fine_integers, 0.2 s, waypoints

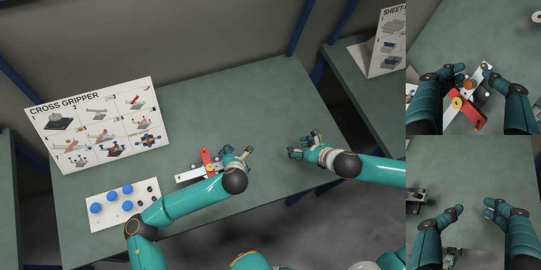R 466 -301 171, 62 8 -78, 13 -99 0, 36, tips 0 -27 146, 12 26 146, -12 26 147. L 502 -89 144, 53 -29 -79, -77 -56 -31, 31, tips 0 25 145, 12 -23 146, -12 -24 147. Base. Camera 198 133 1108, 39 -13 -91, -30 -95 1
46586,-30137,17068,-29224,-1899,-10183,3635,0,-2728,14568,1151,2632,14649,-1152,2602,14663,50235,-8916,14368,-25769,14627,-10026,3101,0,2484,14518,1152,-2304,14644,-1151,-2350,14681,0,0,0

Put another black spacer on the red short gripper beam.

46568,-30101,17048,-29232,-1898,-10181,3659,0,-2726,14573,1152,2599,14641,-1152,2591,14668,49748,-3879,14316,-26279,13348,-9924,3136,0,2502,14515,1151,-2317,14638,-1151,-2372,14676,6,-7,0
